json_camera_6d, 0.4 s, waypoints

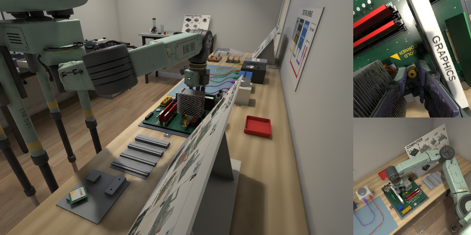R 73 -45 770, -2 88 47, 75 -29 59, 19. Base. Camera 410, 1 -86 -51
{"arm": {"position": [0.073, -0.045, 0.770], "rotation": [-0.658, -0.364, 0.659, 0.753, -0.291, 0.591], "gripper": 0.019}, "base": [0.000, 0.000, 0.000]}

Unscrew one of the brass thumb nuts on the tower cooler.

{"arm": {"position": [0.073, -0.046, 0.771], "rotation": [0.160, -0.459, 0.874, 0.987, 0.093, -0.132], "gripper": 0.019}, "base": [0.000, 0.000, 0.000]}
